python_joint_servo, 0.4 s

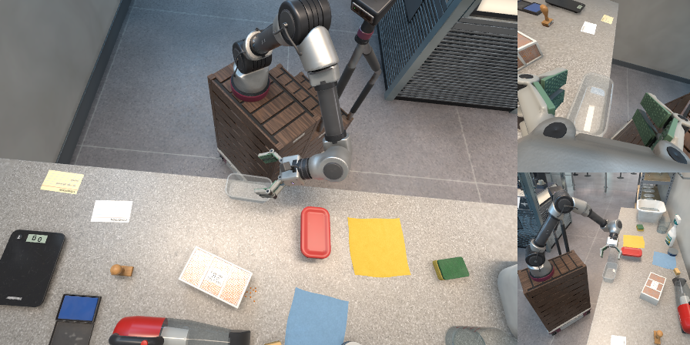R joints -77 32 102 -44 86 -36, 582 339 143, 57 -59 -57, -73 -68 -2, 112. Camera 855 558 971, -31 -26 -92, -75 65 7
arm.servo_j([-1.345, 0.550, 1.783, -0.765, 1.501, -0.622])
arm.gripper.move(0.112)

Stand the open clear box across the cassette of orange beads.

arm.servo_j([-1.354, 0.627, 1.677, -0.725, 1.540, -0.648])
